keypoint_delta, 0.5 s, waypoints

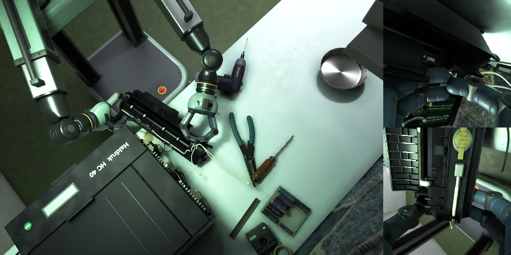R -307 909 388, 41 71 58, -33 70 -63, 47, tips 0 -33 145, 12 33 146, -12 31 146. L -71 878 250, -23 36 -91, 95 30 -12, 0, tips 0 8 129, 12 -6 130, -12 -4 130. Camera 1765, -9 94 32, 100 9 0

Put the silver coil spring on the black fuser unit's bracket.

R500499499495511492505490511t500533487i500472493m500476493 L501502503t500499499i500502499m500500500
